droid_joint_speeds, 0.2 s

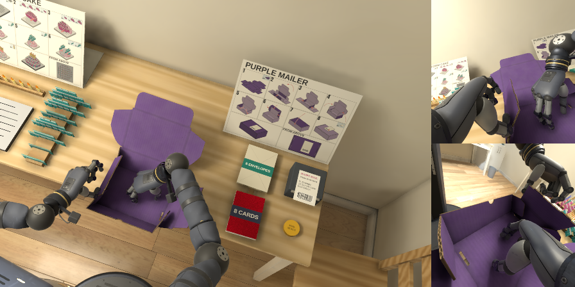R joints 45 16 -58 67 84 -82 -73, 467 -29 18, -14 -3 -99, -37 93 2, 55, tips 15 12 124, 24 81 125, 6 82 125, -10 40 67, -21 39 60. L joints 25 52 -74 127 -33 -59 113, 451 108 115, 48 -40 -78, -88 -16 -45, 31, tips 15 -16 108, 16 -79 109, 6 -43 74, -10 -40 66, -22 -39 60. Torso joints 783. Base. Camera 130 -278 1265, 44 6 -89, 31 -95 9

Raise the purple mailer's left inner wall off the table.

[-0.01, 0.00, 0.00, 0.00, 0.00, 0.00, 0.00, 0.34, 0.000, 0.000, 0.000, 0.000, 0.000, 0.000, 0.000, 0.000, 0.000, 0.000, 0.000, 0.000, 0.000, 0.000, 0.000, 0.02, -0.21, -0.01, -0.15, 0.20, 0.07, 0.03, 0.66, 0.000, 0.000, 0.000, 0.000, 0.000, 0.000, 0.000, 0.000, 0.000, 0.000, 0.000, 0.000, 0.000, 0.000, 0.000, 0.003, 0.000, 0.000, 0.00]
